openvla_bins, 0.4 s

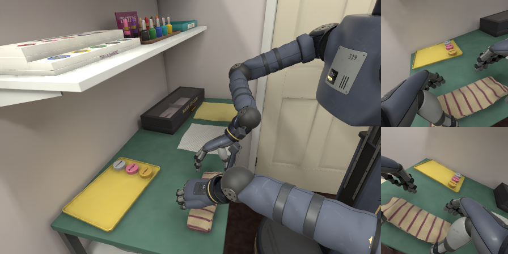R 76 151 709, -3 97 26, -96 -11 28, 86, tips 15 -4 125, 21 96 125, 4 98 125, -12 98 122, -28 98 106. L 34 213 608, 16 61 78, 96 11 -28, 86, tips 15 3 125, 21 -97 126, 4 -98 126, -12 -99 122, -27 -95 107. Base. Camera 1021, -6 -86 -50

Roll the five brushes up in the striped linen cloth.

127 138 134 131 126 130 198 128 136 129 128 123 129 128 126 128 128 127 128 128 127 128 129 138 134 114 123 134 210 128 126 128 128 130 128 128 130 128 128 130 128 128 128 128 128 128 128
